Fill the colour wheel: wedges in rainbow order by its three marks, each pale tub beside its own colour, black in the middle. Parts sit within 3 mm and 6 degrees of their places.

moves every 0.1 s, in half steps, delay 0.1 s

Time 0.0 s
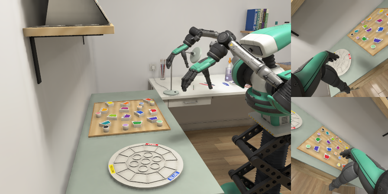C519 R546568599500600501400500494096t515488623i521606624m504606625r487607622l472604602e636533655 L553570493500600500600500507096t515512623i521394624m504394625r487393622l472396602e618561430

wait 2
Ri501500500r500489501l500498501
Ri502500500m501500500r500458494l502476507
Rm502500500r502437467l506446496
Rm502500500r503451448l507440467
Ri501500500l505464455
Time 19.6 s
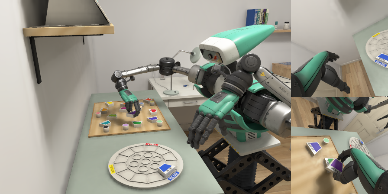C519 R479622548500600501567501426040t515519624i524574625m506574625r490542557l478541552e530567604 L542579398500600500590500543096t515512623i521394624m504394625r487393622l472396602e626580379

R552500402497572499500
R552498402498570501500
R552500402498570501500
R551500400498572501500e507470497
R548500403498570501500e500450485
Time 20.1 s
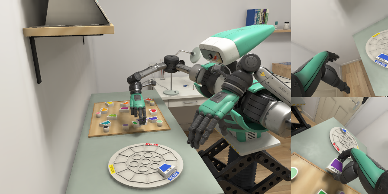C519 R493622521501600501506501400040t515519624i524574625m506574625r490542556l478542551e537563610 L542578398500600500590500543096t515512623i521394624m504394625r487393622l472396602e626580379

R546498409499564503500
R544498414499560503500
R542500419498556501500
R541500424498554501500e470456430
R542500419498558501500e457482419
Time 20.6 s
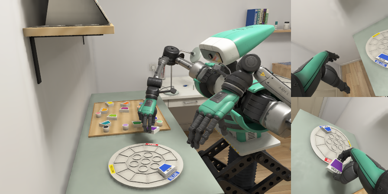C519 R503622501500600501458501409040t515519624i524574625m506574625r490542556l478542551e534549600 L542578398500600500590500543096t515512623i521394624m504394625r487393622l472396602e626580379

R546500409498564501500e448486394
R546502404498568501500e453474365
R548512408498566501500e466474349
R542518419498558501500
R535518435497548499500
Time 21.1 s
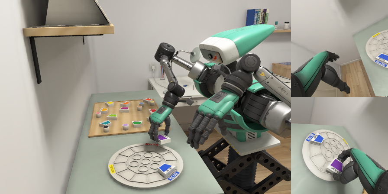C519 R515624477500600501415500448040t515519624i524574625m506574625r490542556l478542551e523543564 L542579398500600500590500543096t515512623i521394624m504394625r487393622l472396602e626580379

R526516454497534499500
R516516471498522501500
R509514485
R504506494500504500500
hold
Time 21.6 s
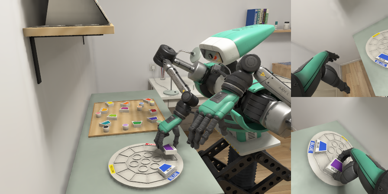C519 R520628468500600500405500468040t515519624i524574625m506574625r490542556l478542551e522544551 L542579398500600500590500543096t515512623i521394624m504394625r487393622l472396602e626580379

hold
hold
R500504504
R498510505
R500522504
R499530503e497510488
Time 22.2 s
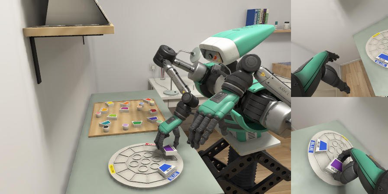C519 R520629468500600500405500468040t515519624i524574625m506574625r490542556l478542551e522545551 L542579398500600500590500543096t515512623i521394624m504394625r487393622l472396602e626580379

R501530502e499506487
R500522500e498508490
R500512500
R500504500
hold
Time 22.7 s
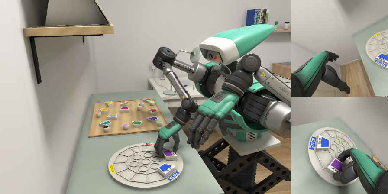C519 R520635468500600500405500468040t515519624i524574625m506574625r490542556l478542551e521547549 L542578398500600500590500543096t515512623i521394624m504394625r487393622l472396602e626580379

hold
R500504500t501515497i499493499m500493498
R500506500t501500500i500500501m500499500
Rt500499500i500501500m500501500
R500504500t500499500i500502500m500502500
R500496500t500499500i500502499m500502500
R501484502t500498500i500503500m500503500
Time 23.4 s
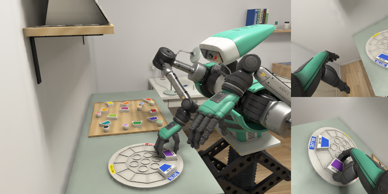C519 R520635468500600500405500468045t515516624i524576626m506576625r490542556l478542551e521547549 L542579398500600500590500543096t515512623i521394624m504394625r487393622l472396602e626580379

R501468502t500493500i500506500m500506500r500500503l500499503
R499454503t500495500r500499504
R493450514t500498500r500497504l501498506
R484454529r500499505e511476545
R471462549500498500500l500500503e508482570
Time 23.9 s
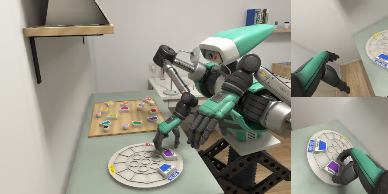C519 R519626470500600500405500468056t515511624i524582625m506582625r490540561l479540556e523543555 L542579398500600500590500543096t515512623i521394624m504394625r487393622l472396602e626580379

R460468569r500500504l500500502e511488591
R446480593500496500500r500500502e516498613
R439492611500496500500r500500502e523512629
R436498619502494499500l500500501e532524636
R437500623502494499500e545532635
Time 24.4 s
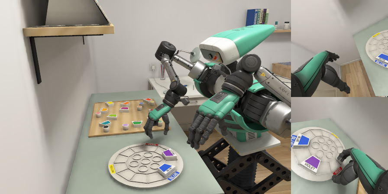C519 R507621491500600499406500465056t515511624i524582625m506582625r490540565l478539559e527544584 L542578398500600500590500543096t515512623i521394624m504394625r487393622l472396602e626580379

R441500621e555538629
R444500624500496500500e566544620
R449500624500494500500e574558612
R452498627501494502500e580578605
R459500628503494501500e583590593
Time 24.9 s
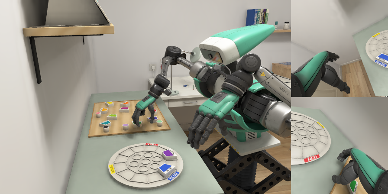C519 R493621522500600499408500460056t515511624i524582625m506582625r490541566l478540559e544557614 L542579398500600500590500543096t515512623i521394624m504394625r487393622l472396602e626580379

R463500633
R470500634502496499500
R477498634500494500500
R483498633500494500500
R488500635502494499500
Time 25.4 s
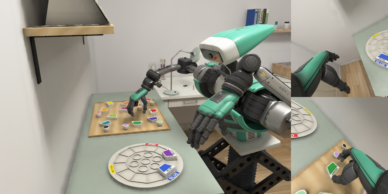C519 R485621552500600499410500457056t515511624i524582625m506582625r490541566l478540559e563573627 L542578398500600500590500543096t515512623i521394624m504394625r487393622l472396602e626580379

R495500635503494501500
R504500636503494501500e569550508
R510500635500494500500e562554502
R515500633500494500500
R520498633502494499500
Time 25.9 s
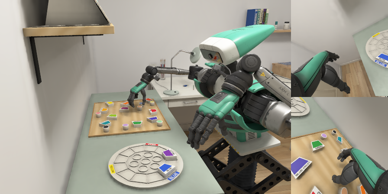C519 R485621586500600499412500453056t515511624i524582625m506582625r490541566l478540559e582587631 L542579398500600500590500543096t515512623i521394624m504394625r487393622l472396602e626580379

R524500633502494499500
R526498632502494499500e526522495
R530500631502494499500e520518496
R532504630502494499500e514514496
R535508627502494499500e506508498
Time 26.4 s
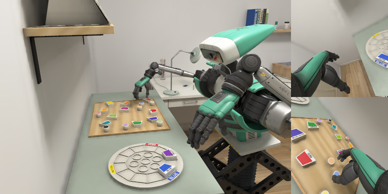C519 R492621623500600499415500448056t515511624i524582625m506582625r490541566l478540559e591594630 L542579398500600500590500543096t515512623i521394624m504394625r487393622l472396602e626580379

R530512611
R527518593502498499500
R520524568502498499500
R513522546
R506514524
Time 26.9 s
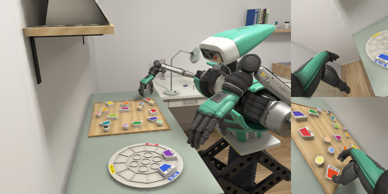C519 R499626647500600499416500445056t515511624i524582625m506582625r490541566l478540559e591594630 L542578398500600500590500543096t515512623i521394624m504394625r487393622l472396602e626580379

hold
hold
hold
hold
R499512498501490502500
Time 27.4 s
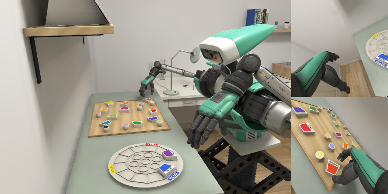C519 R499627648500600500416500445056t515511624i524582625m506582625r490541566l478540559e591594630 L542578398500600500590500543096t515512623i521394624m504394625r487393622l472396602e626580379

R497526497501482502500
R497536499500484500500
R498536501
R500532500
R500524500e501512497
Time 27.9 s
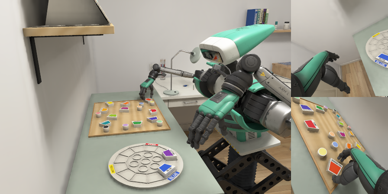C519 R499634648500600500422500438056t515511624i524582625m506582625r490541566l478540559e589593630 L541579398500600500590500543096t515512623i521394624m504394625r487393622l472396602e626580379

R502512499e501512497
Re502506499
hold
hold
hold
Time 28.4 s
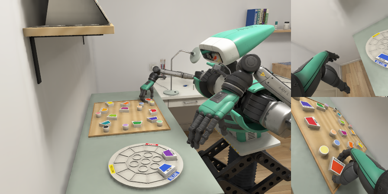C519 R499636648500600500422500438056t515511624i524582625m506582625r490541566l478540559e590595630 L542579398500600500590500543096t515512623i521394624m504394625r487393622l472396602e626581379

hold
Rt500503500i500497500m500497500
Rt500505500i500495500m500495500
Rt500505500i500495500m500495500
Rt500504500i500495500m500495500
Rt500504500i500495500m500495500
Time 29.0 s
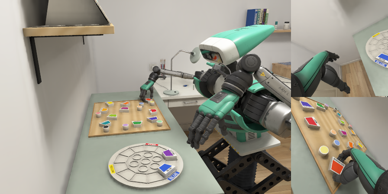C519 R499636648500600500422500438045t515516624i524576625m506576625r490541566l478540559e590594630 L542578398500600500590500543096t515512623i521394624m504394625r487393622l472396602e626580379

Rt500504500i500495500m500495500
Rt500505499i500498499m500498499
Rt501516497i499494499m500494498r500500498l501500498
Rt502527494i499489498m500489496r500500497
Rt502528493i498487498m500487496r500500497l501500497
R500496500t502529493i498484497m499485496r500500497
R500482500m499484495r500500497l501500498
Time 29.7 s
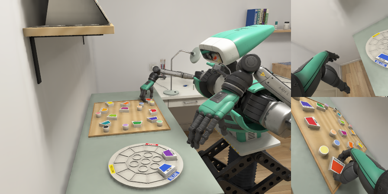C519 R499636648500600500422500438040t515519624i524574625m507574625r490540563l479540557e590594630 L542578398500600500590500543096t515512623i521394624m504394625r487393622l472396602e626580379

R499466498t503529492r500500497l500500498
R497454484500506500500m500486496r500500497l500500498
R495452467500512500500
R489454444500518500500r500501497l500501498
R485456424500524500500e518510497
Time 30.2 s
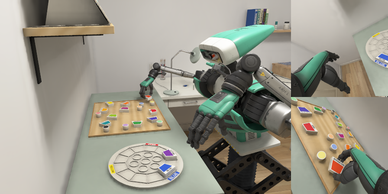C519 R498628645500600500419500441040t515519624i523574626m506574625r490540559l479540554e591594630 L542578398500600500590500543096t515512623i521394624m504394625r487393622l472396602e626580379

R479470400500532500500e522512495
R478486381500538500500t502529492r499501499l500501499e522510495
R478496372498542501500e516502497
R477498371498544501500e501492502
R477500371498544501500r500502499e478482505
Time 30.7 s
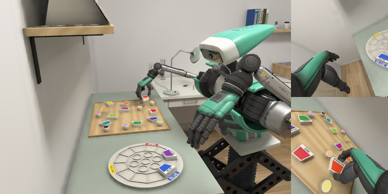C519 R493622620500600501406500466040t515519624i523574626m506574625r490542556l478541552e596596629 L542578398500600500590500543096t515512623i521394624m504394625r487393622l472396602e626580379

R478500368497542499500e463474509
R481498369498544501500e441460510
R483498368498544501500e418448507
R485500369498544501500
R485496369498544501500
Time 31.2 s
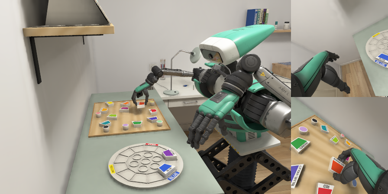C519 R488623587500600501400500503040t515519624i523574626m506574625r490543556l478542551e584588631 L542579398500600500590500543096t515512623i521394624m504394625r487393622l472396602e626580379

R490500369497546499500
R491498367498546501500
R493498366498544501500
R495498367498544501500e356416383
R500498367498546501500e370432364
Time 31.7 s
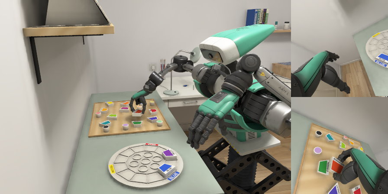C519 R485622551500600500410500544040t515519624i523574626m506574625r490543556l478542551e542561614 L542578398500600500590500543096t515512623i521394624m504394625r487393622l472396602e626580379

R502498367500546500500e387452353
R503498364499544498500e405476349
R506500367499544498500e426488347
R509500368498544501500e450484341
R509500368498544501500e466494345
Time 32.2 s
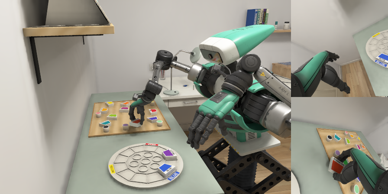C519 R486622521501600500431500573040t515519624i523574626m506574625r490543556l478542551e522555583 L542579398500600500590500543096t515512623i521394624m504394625r487393622l472396602e626580379

R509506374500542500500
R510516385500538500500
R507518405498532501500
R506518428498524501500
R506516452498516501500
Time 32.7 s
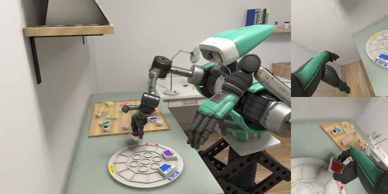C519 R488625490500600500463500593040t515519624i523574626m506574625r490543556l478542551e517560544 L541579398500600500590500543096t515512623i521394624m504394625r487393622l472396602e626580379

R503516471498510501500
R501510487
hold
hold
hold
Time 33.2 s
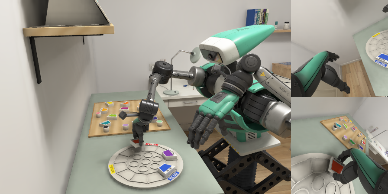C519 R488628484500600500469500595040t515519624i523574626m506574625r490543556l478542551e518563539 L541579398500600500590500543096t515512623i521394624m504394625r487393622l472396602e626580379

hold
R501504502
R501510502
R501522502
R501528502
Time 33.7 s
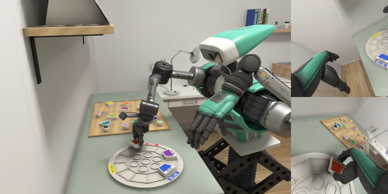C519 R488630484500600500468500595040t515519624i523574626m506574625r490543556l478542551e517564539 L542578398500600500590500543096t515512623i521394624m504394625r487393622l472396602e626580379

R501528502
R500522500
R500512500
hold
hold
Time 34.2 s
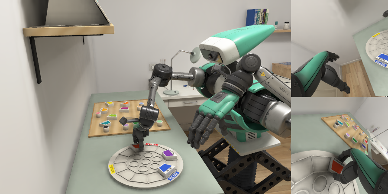C519 R488635484500600500468500595040t515519624i523574626m506574625r490543556l478542551e517566539 L542578398500600500590500543096t515512623i521394624m504394625r487393622l472396602e626580379

hold
R500504500t501515497i500492499m500493498
R500506500t501500500i500500501m500499500
Rt500499500i500501500m500501500
R500504500t500499500i500502500m500502500
R500496500t500499500i500502499m500502500
R500484500t500498500i500503500m500503500
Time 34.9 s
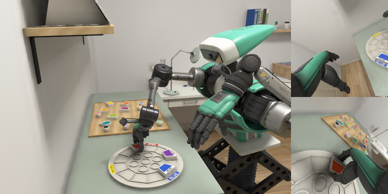C519 R488635484500600500468500595045t515516624i524576626m506576625r490543556l478542551e517566539 L542579398500600500590500543096t515512623i521394624m504394625r487393622l472396602e626580379

R500466500t500494500i500507500m500507500r500498504l500499502
R502454504t500495500i500505500m500505500r500499503l501497503e505468502
R500450515t500497500r500498506l501498505e507454512
R499454533500504500500r500499504e508446523
R497462558500506500500r500500504e504448544
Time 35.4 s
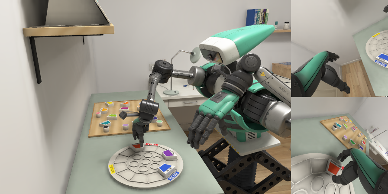C519 R488626486500600500468500595056t515511624i524582626m506582626r490541561l479539556e518558542 L542578398500600500590500543096t515512623i521394624m504394625r487393622l472396602e626580379

R494470579502508499500t500501500r500500502l500500502e501462565
R492480603502512499500r500500502e499472585
R493494621500514500500r500500502l500500502e511458593
R492498629500516500500r500500502e527442593
R493498631500516500500r500499501e529456592
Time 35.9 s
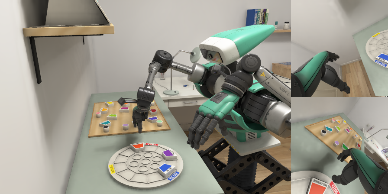C519 R487621507500600500476500597056t515511624i524582626m506582626r490541565l478539559e519550558 L541579398500600500590500543096t515512623i521394624m504394625r487393622l472396602e626580379

R493504631502516499500r500499501e525484598
R492508629502514499500e525498598
R494516613501514497500e522512586
R494518594502512499500e518520573
R497524569502508499500e510524550
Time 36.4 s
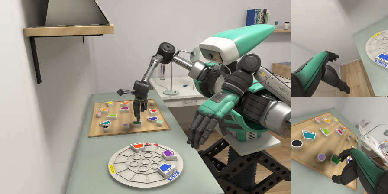C519 R485623541500600499490501600056t515511624i524582626m506582626r490540566l478539559e527546586 L542578398500600500590500543096t515512623i521394624m504394625r487393622l472396602e626580379

R496522547e509512531
R498514525500502500500e504508514
hold
hold
hold
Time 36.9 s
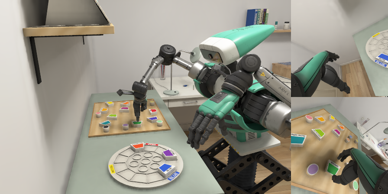C519 R485627549500600499493501600056t515511624i524582626m506582626r490540566l478539559e528548590 L542579398500600500590500543096t515512623i521394624m504394625r487393622l472396602e626581379

hold
R502512499500502500500
R504524498
R502534499
R500536500
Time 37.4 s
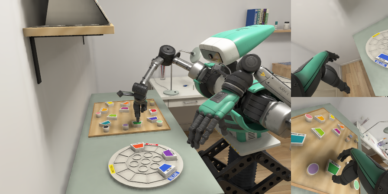C519 R485629549500600500494500600056t515511624i524582626m506582626r490540566l478539559e527549590 L542578398500600500590500543096t515512623i521394624m504394625r487393622l472396602e626580379

R500532500
R500522500
R500512500
hold
hold
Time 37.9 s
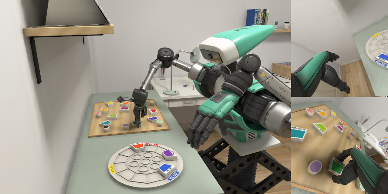C519 R485636549500600500494500600056t515511624i524582626m506582626r490540566l478539559e525552589 L542578398500600500590500543096t515512623i521394624m504394625r487393622l472396602e626580379

hold
Rt500505500i500495500m500495500
hold
Rt500505500i500495500m500495500
Rt500504500i500494500m500495500
Rt500504500m500495500
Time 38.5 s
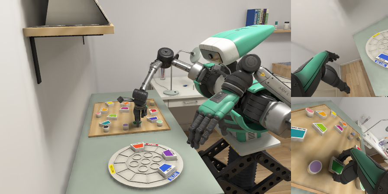C519 R485636549500600500494500600044t515517625i524576626m506576626r490540566l478539559e525552589 L542578398500600500590500543096t515512623i521394624m504394625r487393622l472396602e626580379

Rt499500500i500499500m500499500
Rt501512498i499496499m500496498r500500499l501500499
Rt502523495i499490498m500491497r500500497l501500497
Rt503530492i499486497m499487496
Rt502528493r500500497l501500497
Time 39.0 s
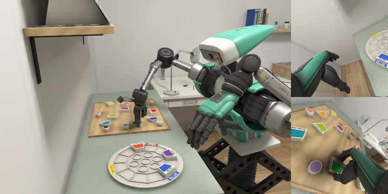C519 R485636549500600500494500600041t515519624i524574625m506575625r490540564l479539557e525552589 L542579398500600500590500543096t515512623i521394624m504394625r487393622l472396602e626580379

R500488500t502529492i498484496m499485495r500500497
R500472500r500500497l500500498
R502458495501496502500r500500497l500500498
R502456484501488502500e508476494
R502454469500478500500m500486496r500501497l500501498e507472486
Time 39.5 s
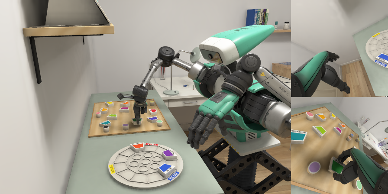C519 R485629548500600500491500600040t515519624i523574625m506574625r490540559l479539554e527549589 L542578398500600500590500543096t515512623i521394624m504394625r487393622l472396602e626580379

R502454454500468500500
R503464436502456499500
R503478420502444499500r499501499l500501499
R504492412500436500500
R505498409498434501500e491490465
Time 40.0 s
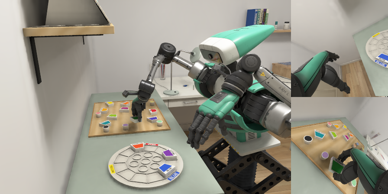C519 R485622533500600501457499590040t515519624i523574625m506574625r490541557l478541552e527545584 L542578398500600500590500543096t515512623i521394624m504394625r487393622l472396602e626580379

R505500409498434501500r500501499l500501499e493488464
R504500407500434500500e493490464
R504500407500434500500e492498471
R504498407498436501500e493500473
R505498409498436501500e493500475
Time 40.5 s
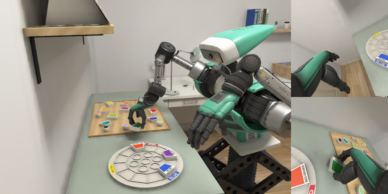C519 R486622510500600501415500552040t515519624i523574625m506574625r490542556l478542551e525543575 L542579398500600500590500543096t515512623i521394624m504394625r487393622l472396602e626580379

R505500409498434501500e492504477
R503500410498434501500e491508473
R502498408498434501500
R502498408499434498500
R503500410497434499500
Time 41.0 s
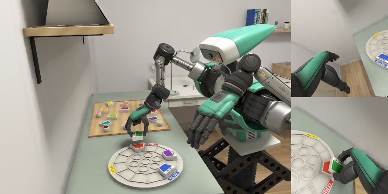C519 R487622485500600501400500492040t515519624i523574625m506574625r490542556l478542551e522545567 L542578398500600500590500543096t515512623i521394624m504394625r487393622l472396602e626580379

R503500410498436501500e488518472
R502498408498436501500e489518470
R502498408498434501500e489522463
R502500408497434499500e486532462
R502500408497434499500e485538461
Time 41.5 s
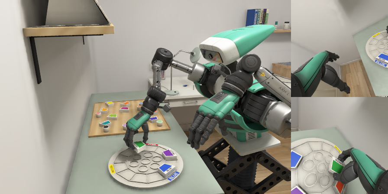C519 R488622461500600501421501439040t515519624i523574625m506574625r490542556l478542551e519551558 L542579398500600500590500543096t515512623i521394624m504394625r487393622l472396602e626581379

R503504410497436499500e486546452
R502510412498438501500e488554446
R501516417498440501500e490564441
R501516426497446499500e495564443
R501516441497456499500
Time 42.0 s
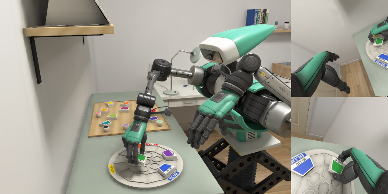C519 R489625440500600501463501407040t515519624i523574625m506574625r490542556l478542551e516564543 L542579398500600500590500543096t515512623i521394624m504394625r487393622l472396602e626580379

R501514456497470499500
R499514472498482501500
R501512487498490501500
R500506496
hold
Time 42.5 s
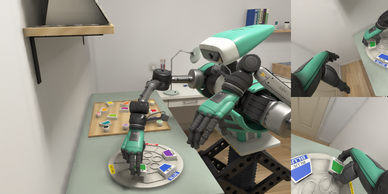C519 R489628433500600500479500402040t515519624i523574625m506574625r490542556l478542551e517572537 L542579398500600500590500543096t515512623i521394624m504394625r487393622l472396602e626580379

hold
R499504503e498516505
R499510503500498500500e498524505
R500522500e498532501
R500528500e500534500
R500528500e500534500
